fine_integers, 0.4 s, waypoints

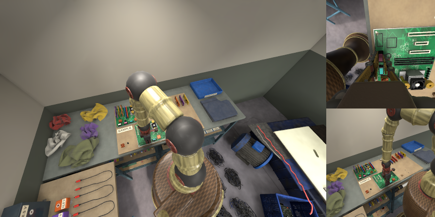R 413 4 50, 0 0 -100, 93 -36 0, 14. Base. Camera 35 146 1045, 46 -37 -81, -63 -78 0
41295,378,5016,-25897,-17775,-24,1366,0,0,0

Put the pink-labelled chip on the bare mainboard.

41139,503,3216,-25904,-17783,-55,0,-10,-54,-1
